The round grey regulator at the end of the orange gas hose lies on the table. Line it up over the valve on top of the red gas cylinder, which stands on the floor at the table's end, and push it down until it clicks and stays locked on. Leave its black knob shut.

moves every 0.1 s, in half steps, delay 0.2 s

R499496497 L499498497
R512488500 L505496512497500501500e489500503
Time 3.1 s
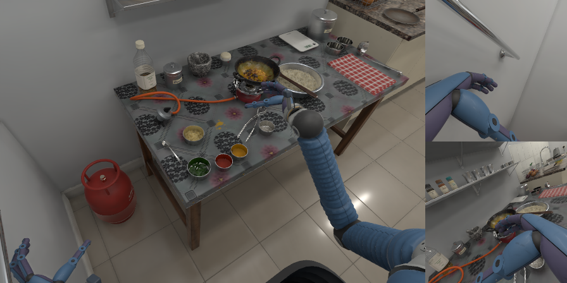C551 R547649429421535550554501584116t515473639i523611642m506611642r489611637e638726335 L410674304476531592594531515116t515527639i523389642m506389642r489389637e516742194

R531478506 L514492533493500505500e470502504
R554466514 L521490556486500508500e442500504
R571456522 L529488574481500510500e413498504
R583446524 L535484589477502512500e383492512
R591444526 L539486598474502513500e365486523
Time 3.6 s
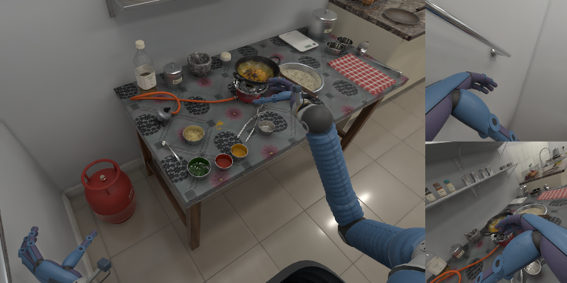C551 R557643432421535550553501584116t515473639i523611642m506611642r489611637e644723339 L414673316474538589592537512116t515527639i523389642m506389642r489388637e505742195

R593442527 L540486601474500513500e381486552
R594440528 L540484603474500513500e391482574
R595440526 L540486603474502513500e406478589
R595440526 L539484602474502513500e435480603
R595440526 L540484603474502513500e455478612
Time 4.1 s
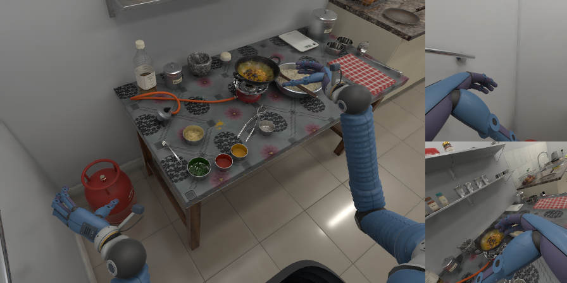C551 R581629440420535549553502585116t515473639i523611642m506611642r489612637e659714346 L425671342468554578587550502116t515527639i523389642m506389642r489388637e476738210

R595440526 L542484604474502513500e434464608
R591442526 L540484603474502513500e440458606
R581446523 L539486602474502513500e437450607
R570454519 L540486603474502513500e444444611
R556464515 L540486603474502513500e438434610
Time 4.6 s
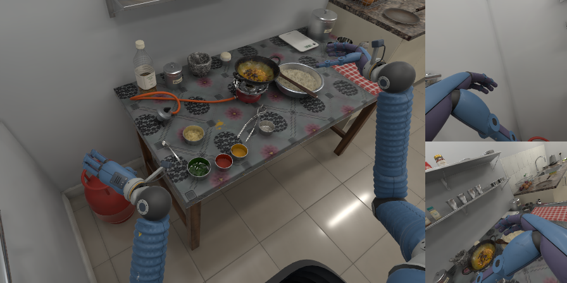C551 R606615447420535549553502585116t515473639i523611642m506611642r489612637e671703351 L435668370461566564580559488116t515527639i523389642m506389642r489388637e462728239

R541470509 L542484604474502513500e442424610
R529478505 L540484603474502513500e444414611
R517484503 L540488603474502513500e475422610
L540492603474500513500e508438608
R500494496 L540496603474502513500t500497501i500504500m500504500r500504500e530446605
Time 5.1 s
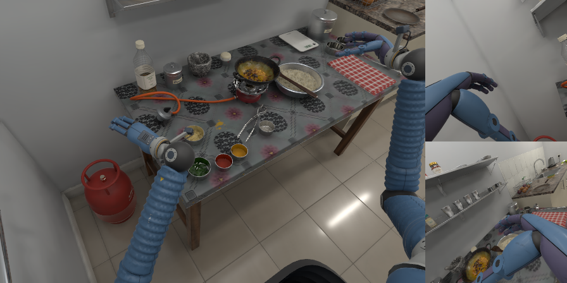C551 R616609451421535550553502584116t515473639i523611642m506611642r489612637e675699353 L446666397451574547572564473116t515527639i523389642m506389642r489388637e448709268

L540502603475502511500t500496502i500505500m500505500r500505500e536448599
L541512602475502511500i500505500m500505500r500505500e542448593
L541522599475502511500t500496501i500505500m500505500r500505500e548448587
L539534598477502512500t500495501i500505500m500505500r500505500e552452578
L538542595477502512500t500494502m500502500e539438577
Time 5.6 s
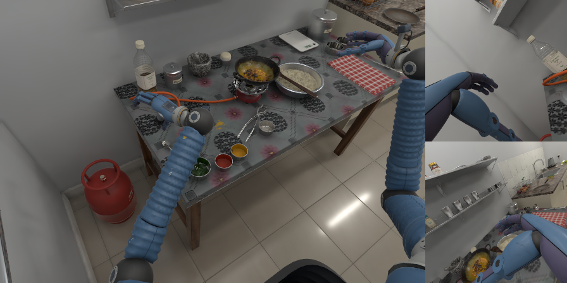C551 R616609451421535550554502584116t515473639i523611642m506611642r489612637e675699353 L456670424443577529564564457112t515522641i523395642m506395642r490394637e458695293

L537550592478502511500t500483504i500509501m500505500e518416577
L535554589480502512500t500496501i500502500m500501500e514398581
L533556583481502510500t500503498i500499500e527396578
L530554577482502508500e546400577
L527544566485502506500e558414567
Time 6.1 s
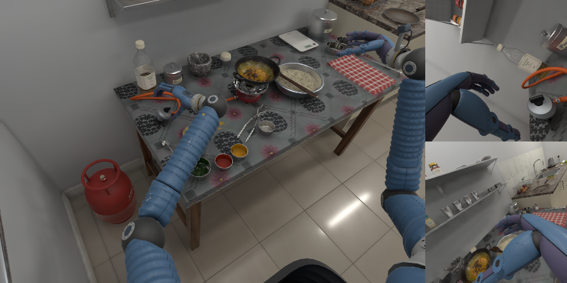C551 R616609451421535550554501584116t515473639i523611642m506611642r489612637e675699353 L465683448433573513556561444097t515513643i523401642m506399642r490398637e464673313

L522536554488502505500e565436555
L514522533492502502500t500501500e555462536
Le531484518
hold
hold
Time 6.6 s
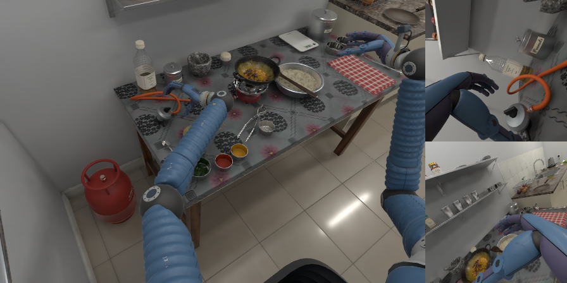C551 R616609451421535550554502584116t515473639i523611642m506611642r489612637e675698353 L470691460430571506553558438104t515518641i523399642m506399642r490398637e475658324

R499496497 L499498497501500498500
hold
hold
L502496497
R498492495 L500494496
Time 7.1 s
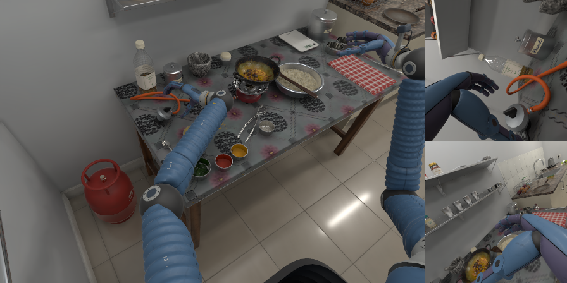C551 R616609451421535550554501584116t515473639i523611642m506611642r489612637e675699353 L470692460430571506553558438104t515518641i523399642m506399642r490398637e475658324

R497490494 L499492493
R498492495
hold
hold
L486508497t500498500m500501500r500501500e504492505
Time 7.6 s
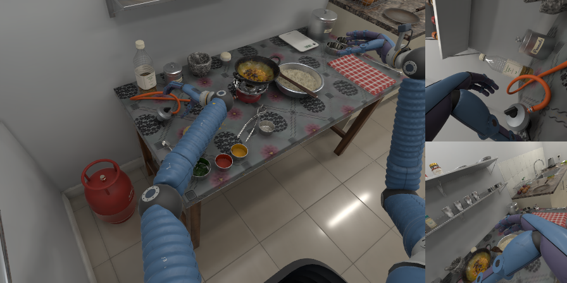C551 R616608450421535550554501584116t515473639i523611642m506611642r489612637e675698354 L470691459430572506553558438104t515518641i523399642m506399642r490398637e474658324

L471524498t500495500i500504500m500505500r500505500e496486502
L456536496e491482504
L455540495t500499500i500500499m500501500e495490502
L458536492t500493501i500503500m500502500e498502499
L470536492t500499500i500501500m500501500
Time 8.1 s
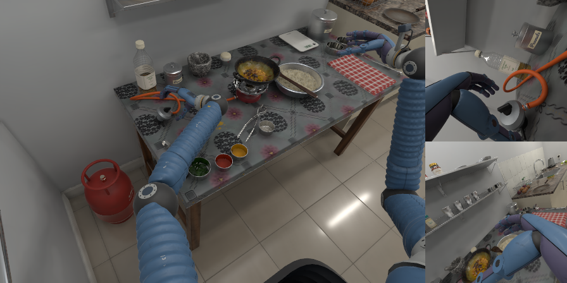C551 R616608450421535550554501584116t515473639i523611642m506611642r489612637e675698354 L462698459430571506553558438096t515513641i523403642m506403642r490403637e470655323

L477530492
L482522492t500503499
L485514494t500502500
L490508494
L494504494
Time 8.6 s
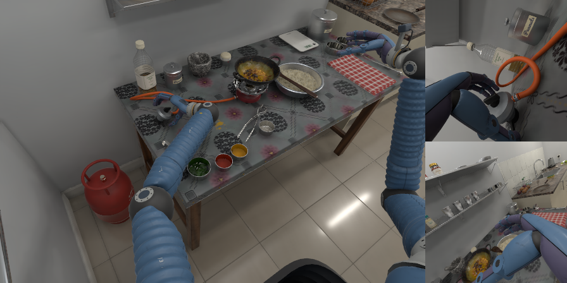C551 R616608450421535550554501584116t515473639i523611642m506611642r489612637e675698354 L456706458430571506553558438093t515512641i523404642m506404642r490403637e468659322

hold
Lt501503499
Lt501502499i500501500m500501500r500502500
Lt501498500i500503500m500502500
Lt501502502i500502500
Lt501499501i500504500m500504500r500504500
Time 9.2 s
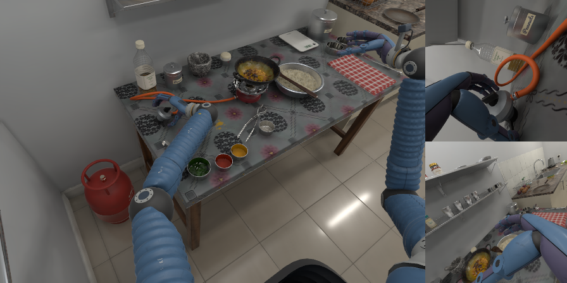C551 R616609450421535550554501584116t515473639i523611642m506611642r489612637e675698354 L456707458431572506554557438090t514510641i523405642m506405642r490404637e468659322

Lt502498499i500505500m500505500r500505500
Li500505500m500505500r500505500
Li500505500m500505500r500505500
Li500505500m500505500r500505500
Lt501502498i500505500m500505500r500505500
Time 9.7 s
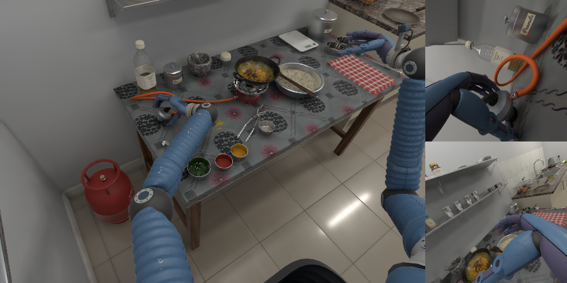C551 R616608450421535550554501584116t515473639i523611642m506611642r489612637e675698354 L456707458431572506554557438081t514508644i523412642m506411642r490410637e468659322

Lt501495502i500504500m500502500r500505500
Lt501478506i499512499m500505499
Lt501462506i499519497m500509498
Lt501460504i498523496m500512497
Li498525496m500514497
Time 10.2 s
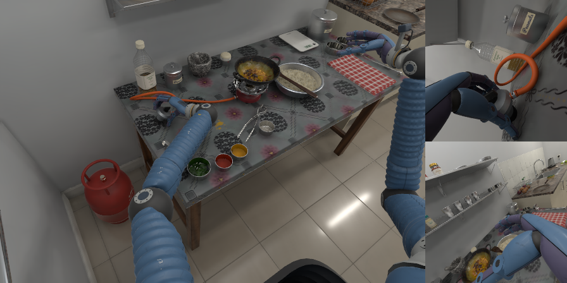C551 R616608450421535550554501584116t515473639i523611642m506611642r489612637e675698354 L455708458430572506553557438074t514502644i523413642m506413642r490417637e468659321

Li498527496m500516497r500507499
Lt501468502r500507499
Li498527495
hold
Li498527495r500504500
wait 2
L501492498t501470501r501502500
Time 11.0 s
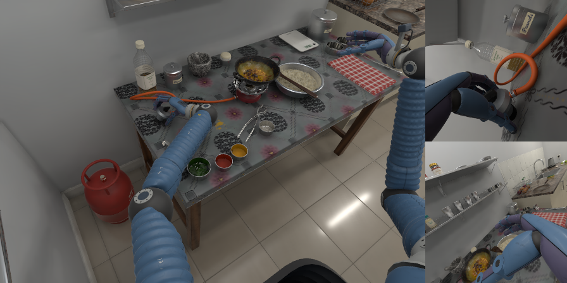C551 R616608450421535550554501584116t515473639i523611642m506611642r489612637e675698354 L455708458430572506553557438070t514498646i523412642m506413642r489418638e468659321

hold
hold
hold
L495486493501504494500
L488476489503510486500
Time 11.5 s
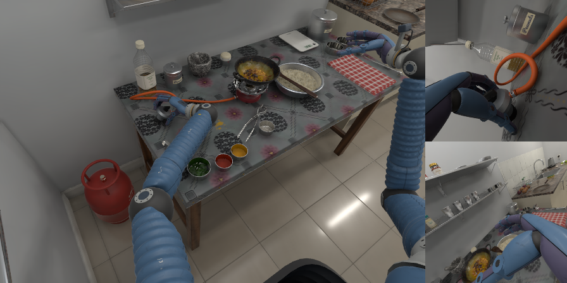C551 R616608450421535550554501584116t515473639i523611642m506611642r489612637e675698354 L456707458430572506553557438072t514499645i523412642m506413642r490418638e468659322

L481466485506512478500e434486474
L480464482506514473500e429484471
L479468481505516471500e431494463
L475480479506516469500e436508459
R499496497 L472492477506516469500t501469502m500515497e442514456
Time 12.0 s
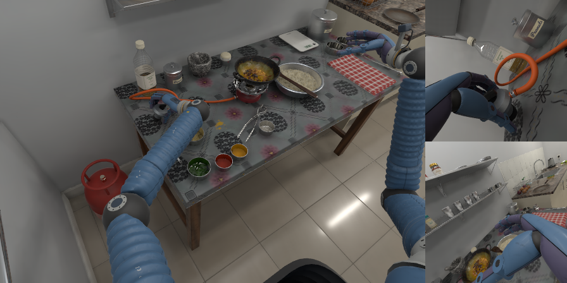C551 R616608450421535550554501584116t515473639i523611642m506611642r489612637e675698354 L452702455447583516556549434072t514500645i523412642m506413642r490418638e450657314

L470500476507516472500e446518453
L470502476507516472500e450518454
L470506476505516471500e455520454
L473504478506514473500e463518460
L478504483506512478500e472516468
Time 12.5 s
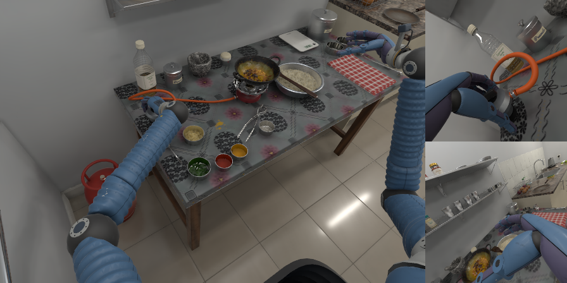C551 R616608450421535550554501584116t515473639i523611642m506611642r489612637e675698353 L446703450473593526558537427072t514499645i523412642m506413642r490418638e434661300

L485510487504508484500e485514478
L487512490503504490500
L495510493501502494500
L496510495t501478502i498520497m500511498
L499504497501502498500t500493501i499507499m500504499r500501500
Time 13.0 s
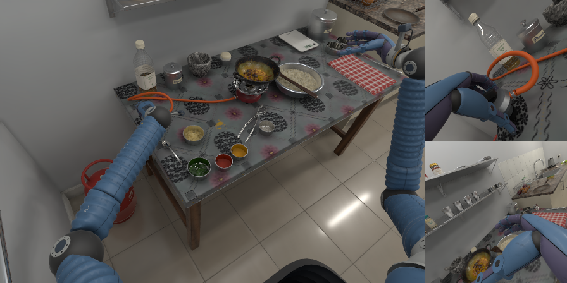C551 R616608450421535550554501584116t515473639i523611642m506611642r489612637e675698353 L443707448487594530558532425072t514499645i523412642m506413642r490418638e429664294

Lt500500501i500499500m500499500r500499500
Lt500501501
Lt500499499r500499500
L499498497t500501498i500499500m500499500r500498500
Lt500505498i500497500m500497500r500496500
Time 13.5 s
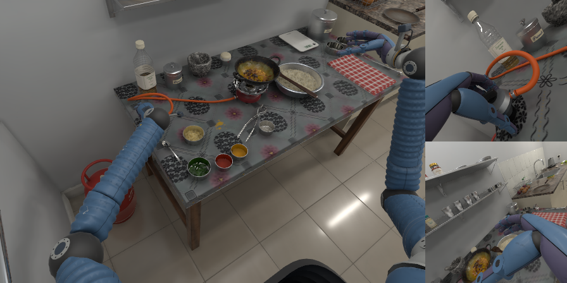C551 R616608450421535550554501584116t515473639i523611642m506611642r489612637e675698353 L443708448488594531557532424076t513502645i523410642m506411642r490417638e429665293

Lt500511498i500491500m500491500r500492500
Lt501516496i500490500m500489500r500489500
Lt501513498i500494500m500493500r500488499
Lt501505500
Lt501499501i500501500m500501500
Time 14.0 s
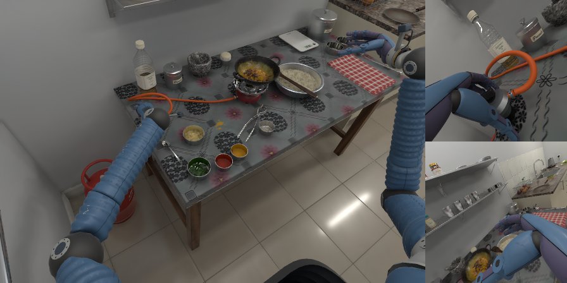C551 R616608450421535550554501584116t515473639i523611642m506611642r489612637e675698353 L443708448488594531557532424103t514518641i523400642m506400643r490405638e429665293

Lt501499500
Lt500499499
hold
hold
hold
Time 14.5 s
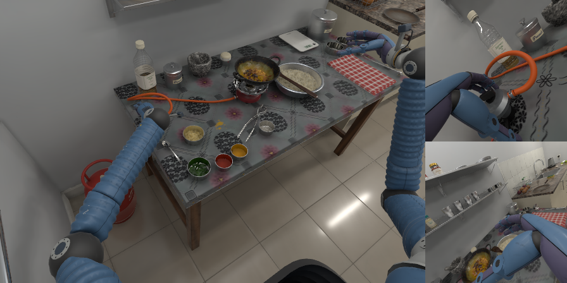C551 R616608450421535550554501584116t515473639i523611642m506611642r489612637e675698353 L443708448488594531557532424100t515516641i523401642m506401643r490401637e429665293

hold
hold
hold
L499498497
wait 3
L498494499500490500500
L498492499498478499500
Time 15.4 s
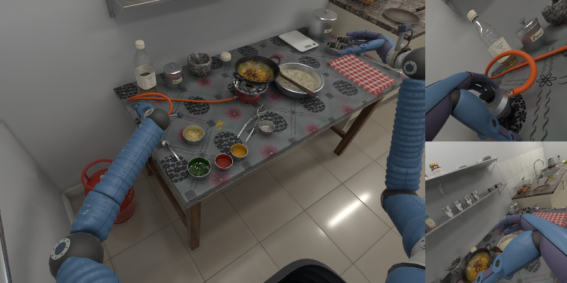C551 R616608450421535550554501584116t515473639i523611642m506611642r489612637e675698353 L443708448488594531557532424100t515516641i523401642m506401643r490401637e429665293

L499492502498470499500
L501492503498468499500
L499492502498466499500e542492540
L499490502498464499500e544488543
L498490503498464499500e551488545
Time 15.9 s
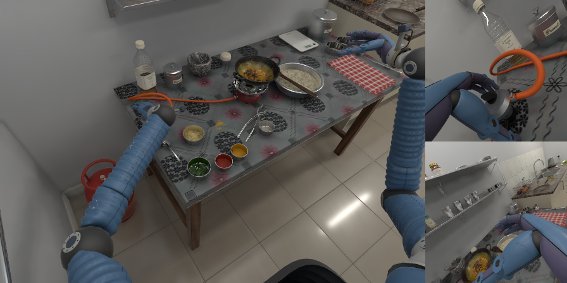C551 R616609450421535550554502584116t515473639i523611642m506611642r489612637e675698353 L442708448483595526573530438100t515516641i523401642m506401643r490401637e436665300

L498494503498466499500e554490547
L498494503498466499500
L499498502498466499500
L500500500498468499500
L500498500498474499500t500499500i500501500m500501500r500502500
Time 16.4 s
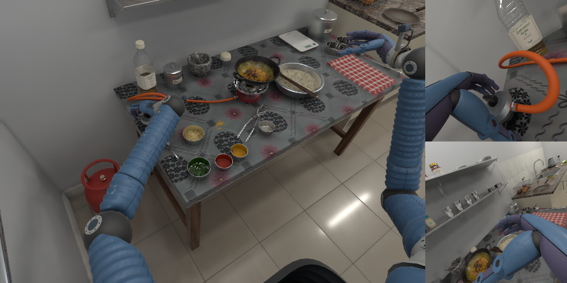C551 R616608450421535550554501584116t515473639i523611642m506611642r489612637e675698353 L441707449478596518589528464100t515516641i523401642m506401643r490401637e448663310

L500498500498482499500t500496500i500504500m500504500r500504500e538480531
L499498497498488499500t500491502i499505500m500503499
Lt500499500i499500500m500501500r500501500
L499496497500498500500t500501500i500501500m500501500
Lt501489501i500508500m500504500
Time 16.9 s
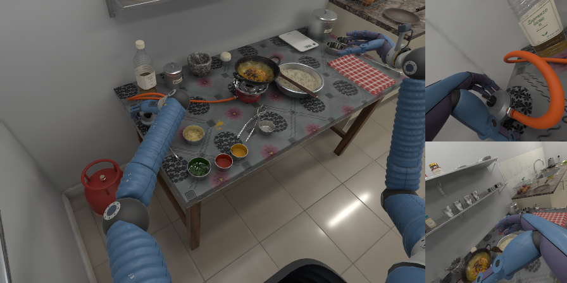C551 R616608450421535550554501584116t515473639i523611642m506611642r489612637e675698353 L441708449476596513595526481091t515510642i523405642m506404642r490404637e454660315

Lt500501500i500501500m500501500r500502500
Lt500502502i500501500m500503500r500505500
Lt500502499i500502500m500505500r500505500
Lt500501500m500505500r500505500
Lt500504498i500504500m500505500r500505500
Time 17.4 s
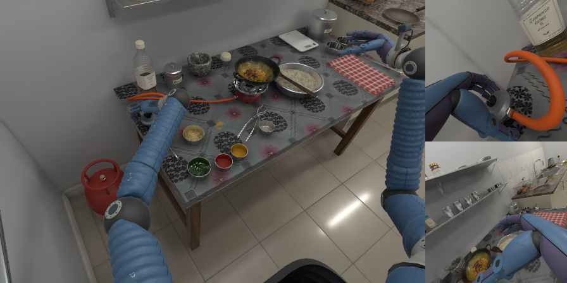C551 R616608450421535550554501584116t515473639i523611642m506611642r489612637e675698353 L441708450476596513595526481090t515512643i523407642m506407642r490407637e454660315

Lt500502499i500505500m500505500r500505500
Lt500500501m500505500r500505500
Lt500492500i500505500m500505500r500505500
Lt500492499i500505500m500505500r500505500
Li500505500m500505500r500505500
